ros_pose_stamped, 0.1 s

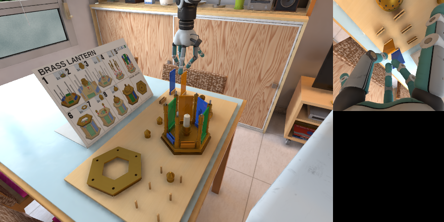R 709 -243 173, 0 0 -100, 95 33 0, 15, tips 0 -16 147, 111 -36 131, 9 13 147, -9 13 146, -113 -37 129. Camera 146 329 488, 63 -52 -58, -64 -77 -1
pose: {position: {x: 0.7090, y: -0.2432, z: 0.1729}, orientation: {x: -0.580, y: -0.815, z: -0.001, w: 0.003}}
gripper: {position: 0.0150}
thumb: {thumb_x: 0.0000, thumb_y: -0.0156, thumb_z: 0.1469}
index: {index_x: 0.1111, index_y: -0.0362, index_z: 0.1308}
middle: {middle_x: 0.0089, middle_y: 0.0125, middle_z: 0.1469}
ring: {ring_x: -0.0091, ring_y: 0.0126, ring_z: 0.1463}
little: {little_x: -0.1131, little_y: -0.0369, little_z: 0.1289}

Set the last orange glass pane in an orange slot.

pose: {position: {x: 0.7106, y: -0.2447, z: 0.1539}, orientation: {x: -0.572, y: -0.820, z: 0.001, w: -0.002}}
gripper: {position: 0.0157}
thumb: {thumb_x: 0.0000, thumb_y: -0.0156, thumb_z: 0.1471}
index: {index_x: 0.1132, index_y: -0.0370, index_z: 0.1287}
middle: {middle_x: 0.0091, middle_y: 0.0126, middle_z: 0.1471}
ring: {ring_x: -0.0092, ring_y: 0.0126, ring_z: 0.1462}
little: {little_x: -0.1124, little_y: -0.0365, little_z: 0.1296}
